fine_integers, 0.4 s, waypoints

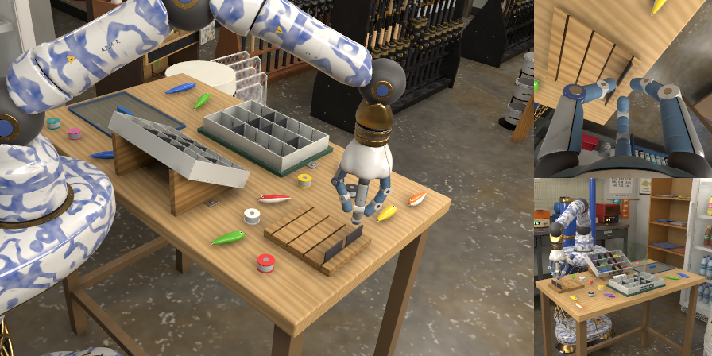R 486 -407 90, 1 0 -100, 2 -100 0, 25, tips 0 -20 146, 18 10 147, -18 10 147. Base. Camera -226 -801 647, 64 56 -53, 68 -73 6
48585,-40709,8987,-31395,-285,-117,2474,0,-2037,14648,1764,1029,14664,-1760,1015,14657,0,0,0

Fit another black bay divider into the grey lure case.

48744,-40958,5241,-31396,-148,-116,1178,0,-1273,14651,1115,692,14674,-1214,636,14665,-5,0,0
